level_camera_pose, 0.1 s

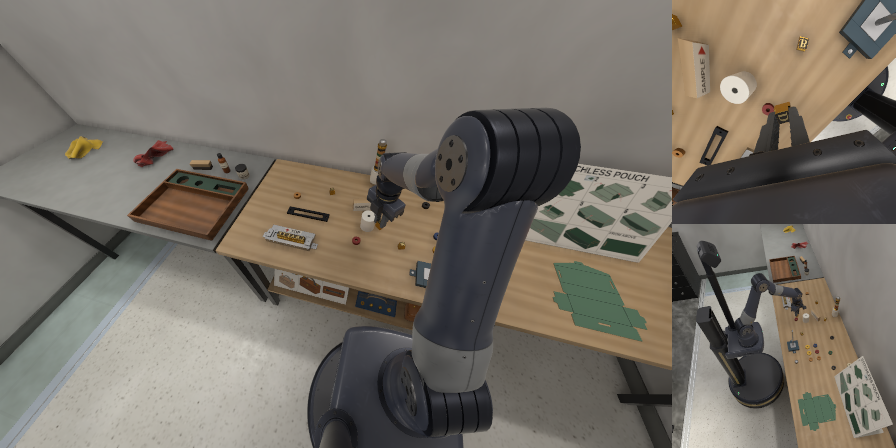R 146 586 448, 0 100 0, 59 0 -81, 17. Base. Camera 745, 0 80 60, 100 0 0
R537647362500600500559500419017 B500500500

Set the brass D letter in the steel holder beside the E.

R520647364500600500545500411000
